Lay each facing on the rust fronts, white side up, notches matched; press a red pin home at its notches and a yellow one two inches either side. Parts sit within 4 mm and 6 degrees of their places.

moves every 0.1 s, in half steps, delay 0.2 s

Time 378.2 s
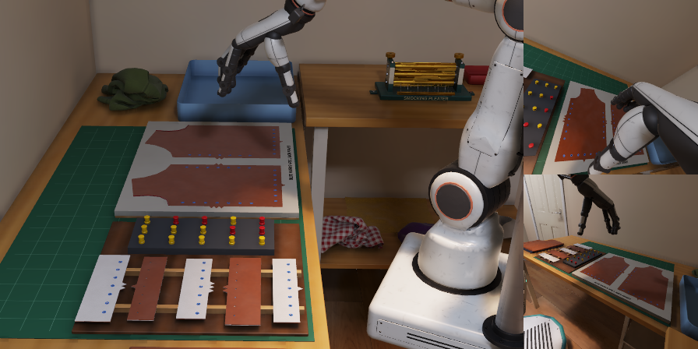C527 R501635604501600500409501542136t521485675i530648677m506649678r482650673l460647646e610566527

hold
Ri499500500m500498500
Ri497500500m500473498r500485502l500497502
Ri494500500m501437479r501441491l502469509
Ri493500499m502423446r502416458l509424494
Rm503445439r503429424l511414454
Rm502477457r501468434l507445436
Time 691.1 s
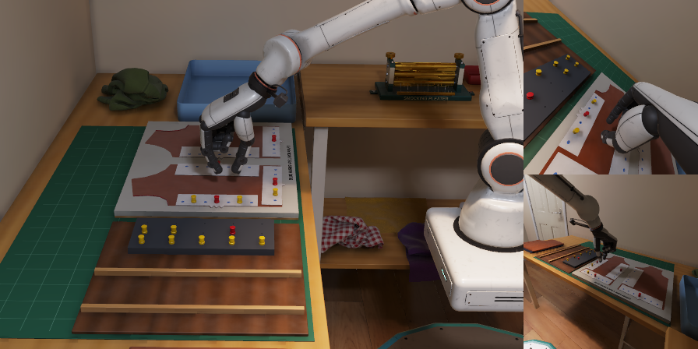C527 R485677597501600507400501501007t521547676i522587678m509562606r486557594l470555584e608568577

R513500393503498504500
R513502393503498504500
R515508393504500502500
R514512405502500502500
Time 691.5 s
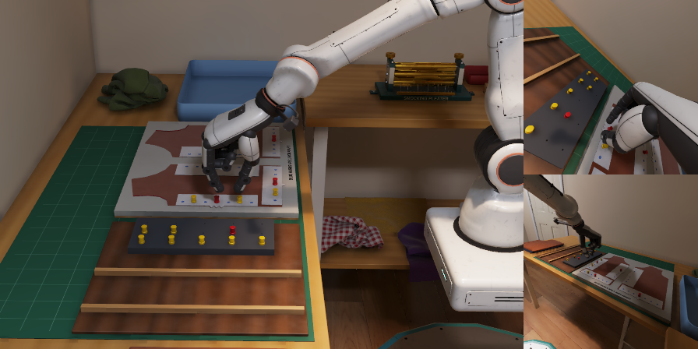C527 R487677574498599512400498500007t521547676i522587678m509562606r486557594l470555584e614566573

R512516421
R506522450
R503528478
R503522494
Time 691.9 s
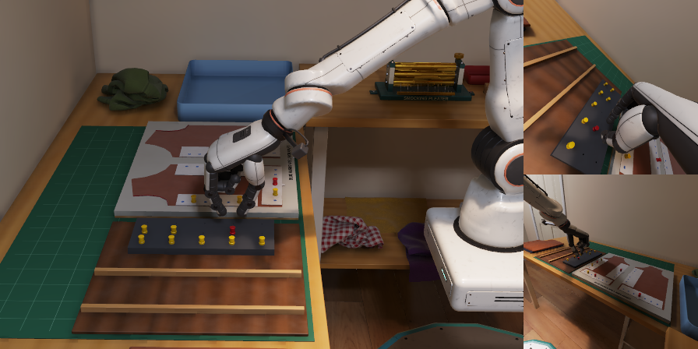C527 R489680557496599514400496500007t521547676i522587678m509562606r486557594l470555584e613567570

hold
hold
hold
hold
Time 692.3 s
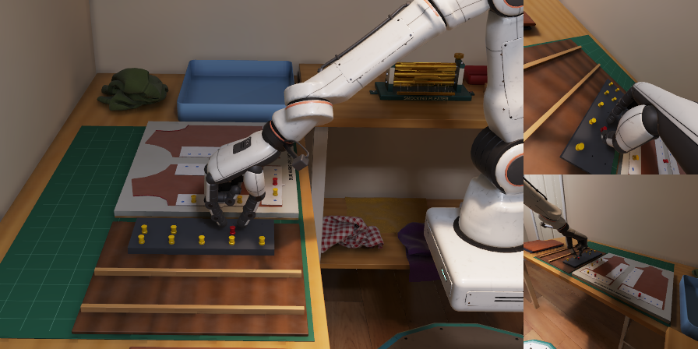C527 R489683556497599513400497500007t521547676i522587678m509562606r486557594l470555584e611567570

hold
R500498502
R500498504
hold
hold
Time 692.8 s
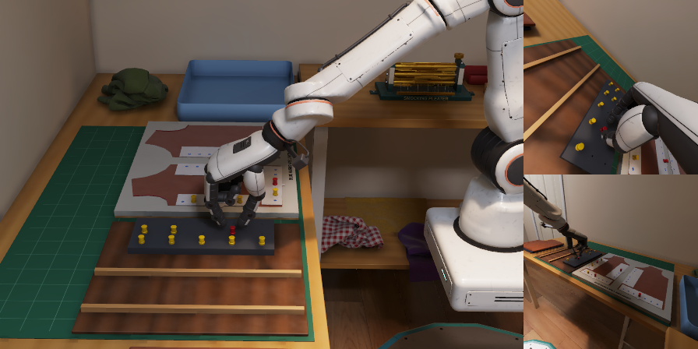C527 R489683556497599513400497500007t521547676i522587678m509562606r486557594l470555584e611567570

R502506502
R502512502
R502514500
R502512500
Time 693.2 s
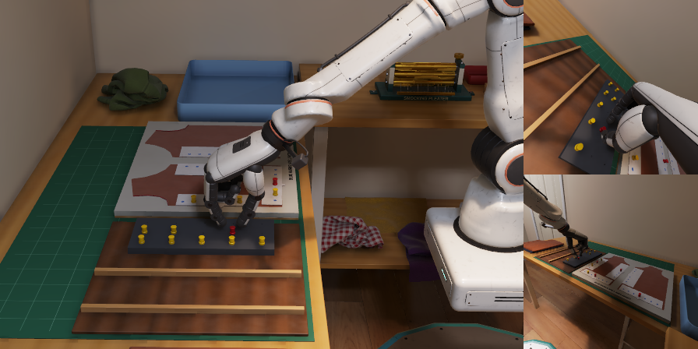C527 R489684556497599513400497500007t521547676i522587678m509562606r486557594l470555584e610567570

R502508500
hold
hold
Rt500502500i500497500
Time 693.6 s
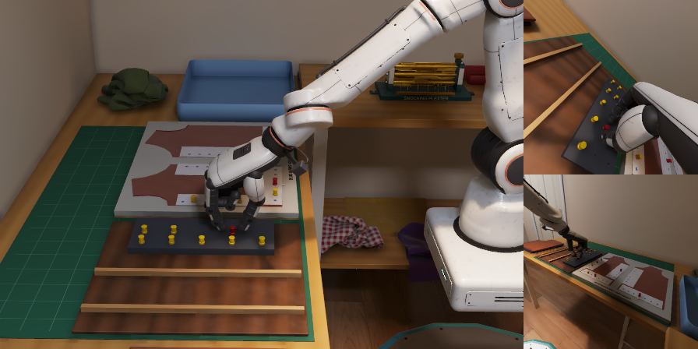C527 R489687556497599513400497500007t521547676i522587678m509562606r486557594l470555584e609567569

Rt501504500i501494500
hold
Rt501504500i501494500
Rt500504500i500494500
Rt500502499i500496499
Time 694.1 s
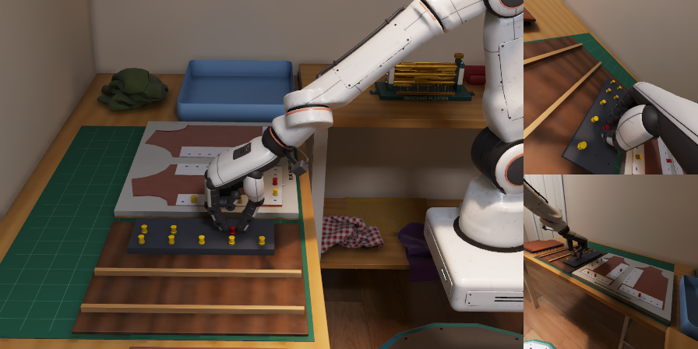C527 R489687556497599513400497500001t521549677i523581678m509562606r486557594l470555584e609567569

Rt501510497i502490496m500500497r500500497l501501498
Rt502517494i503484493m500499495r500500496l501501496
R502496502t502520493i503482492r500500496
R502482502t502520493i503481493m500500495r500500496l501501496
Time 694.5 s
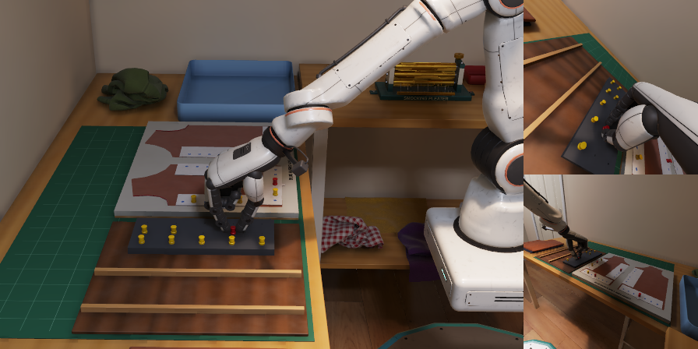C527 R489687556497599513400497500000t521550676i523579678m509562604r486557592l470556583e609567569

R500464504t501513496i502487496m500500495r500500496l501501497
R498450518t500507498i501492498r500500496l501501497
R495448540m500500496r500501496l500501497
R492456569m500500496r500501496l500500497
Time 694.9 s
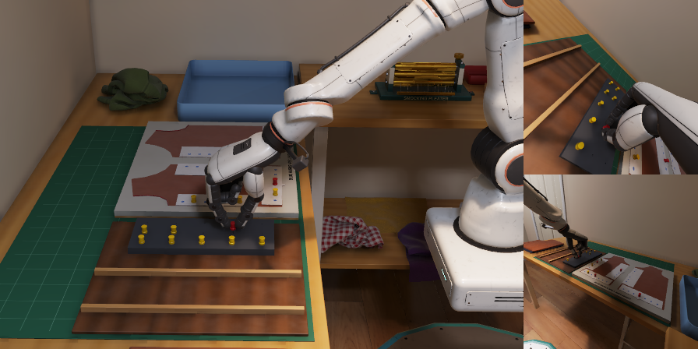C527 R489682557496599513400496500000t522552676i523579678m509562598r486557587l470557578e613567570

R489466593m500500496r499501496l500501497
R487480607t501510497i502489496m500500496r499501497l500501497
R487488609t501512496i502487495m500501496r499501497
R487494609t501514496i503485495r500502498l500501498
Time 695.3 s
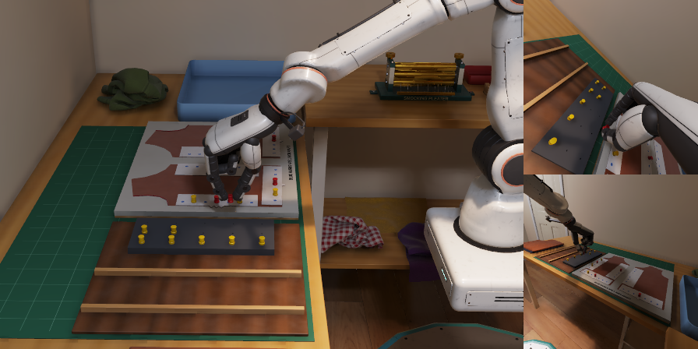C527 R487673573497599512400497500000t521551676i523579678m509562593r486558582l470558574e615566573

R487498607t501516495i503484494m500502498
R487500607t501518494i503482493r500502499
R489500607i503481492
R489498607t501518494
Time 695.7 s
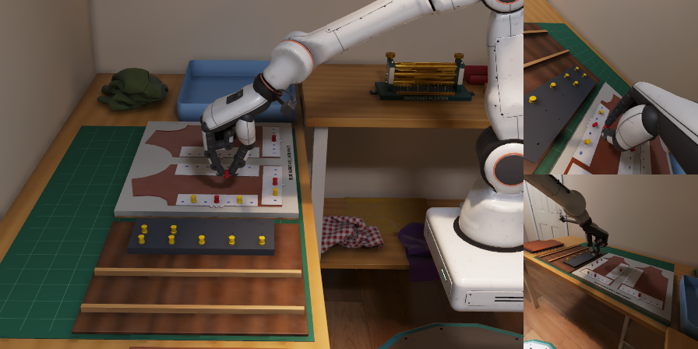C527 R483672597497599511400497500000t522552676i523579678m509564590r486560580l469559572e610567577

R487498609
R487500609
R487502605
R487506605
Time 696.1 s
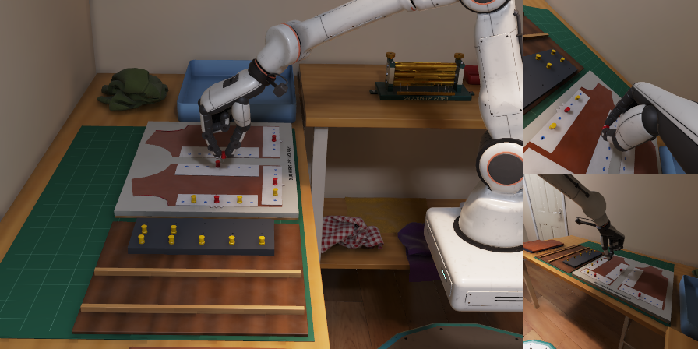C527 R480672621497599511400497500000t522552676i523579678m509565589r486561579l469559572e603570584

R489512603
R491522590
R492528567
R496532536
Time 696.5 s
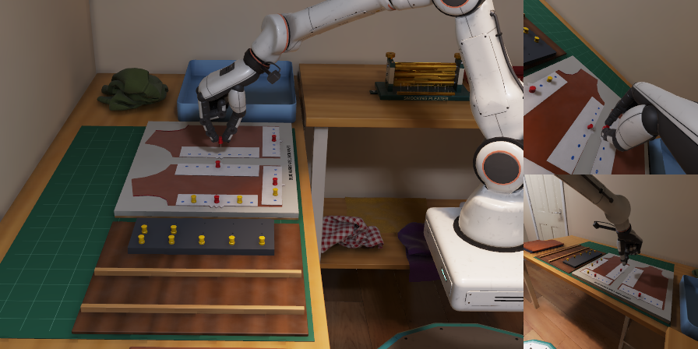C527 R478675643497599511400497500000t522552676i523579678m509565589r486561579l469559572e594574594

R501532512
R502518498
hold
hold
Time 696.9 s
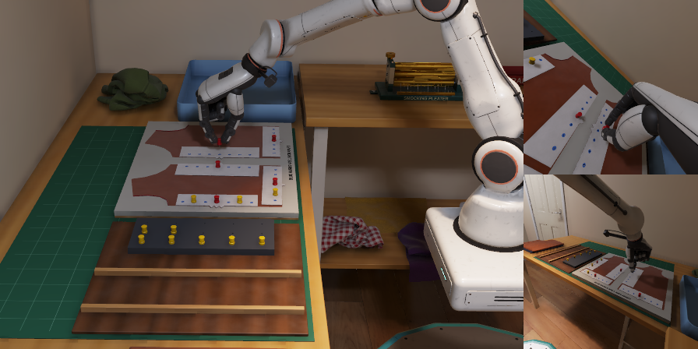C527 R477682651497599511400497500000t522552676i523579678m509565589r486561579l469559572e591577597

hold
hold
hold
R502498496
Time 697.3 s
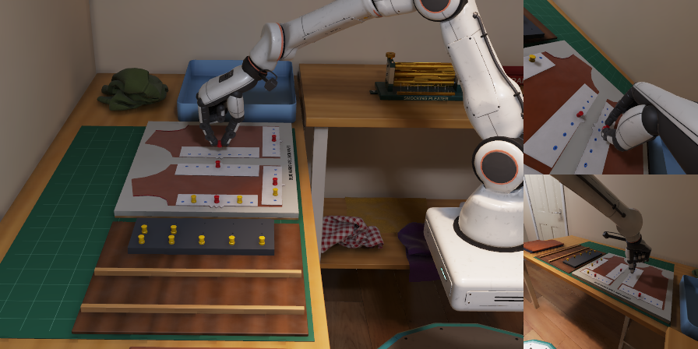C527 R477682650497599512400497500000t522552676i523579678m509565589r486561579l469559572e591577597

hold
R500498496
hold
hold
hold
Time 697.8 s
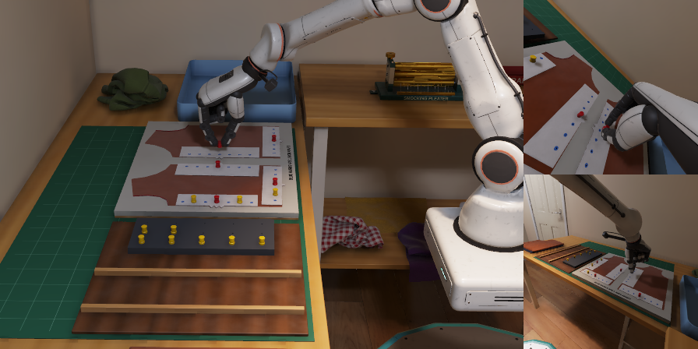C527 R477682650497599512400497500000t522552676i523579678m509565589r486561579l469559572e591577597

R502500500
R502502500
R502504500
Rt502519494
R502500498
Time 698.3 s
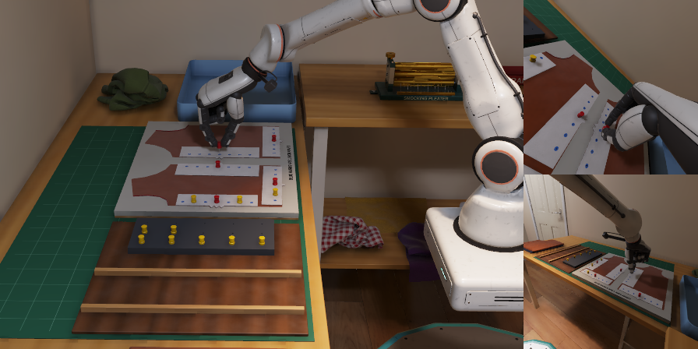C527 R477683650497599512400497500000t522552676i523579678m509565589r486561579l469559572e591577597

hold
hold
R502498500
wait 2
R502500500
hold
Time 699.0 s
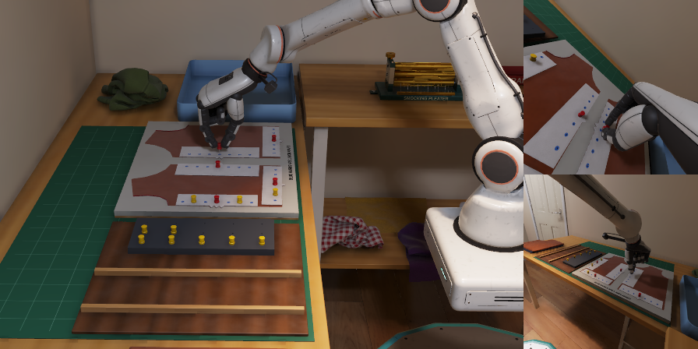C527 R477683650497599512400497500000t522552676i523579678m509565589r486561579l469559572e591577597

R502498500
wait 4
R502500500
R500502500
hold
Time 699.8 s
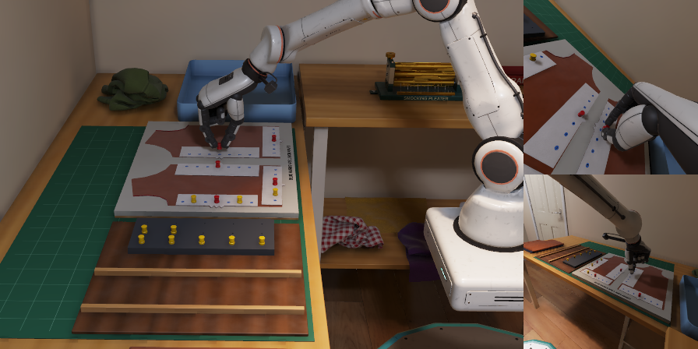C527 R477683650497599512400497500000t522552676i523579678m509565589r486561579l469559572e591577597

R502500498
R502500498
R502502498
hold
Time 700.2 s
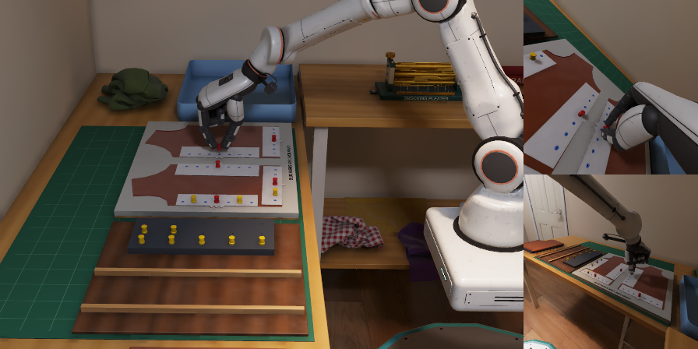C527 R477684650497599512400497500000t522552676i523579678m509565589r486561579l469559572e591577597

hold
hold
R502500500
R502502500
R502504500
